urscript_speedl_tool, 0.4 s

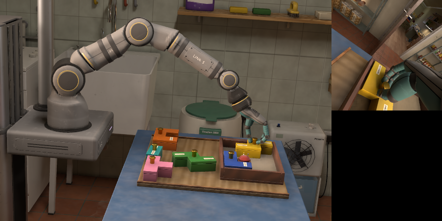R 318 593 1664, -2 100 4, 95 3 -32, 13, tips 12 27 105, 19 52 102, 3 52 101. Base. Camera 657, 2 29 96, 100 -6 0

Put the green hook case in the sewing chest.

speedl(in_tool([-0.013, -0.014, -0.074, 0.00, 0.00, 0.04]), a=5)
rq_move(144)
set_thumb([0.000, -0.012, 0.000])
set_index([-0.002, 0.015, 0.001])
set_middle([0.000, 0.013, 0.008])
set_base([0.000, 0.000, 0.000])
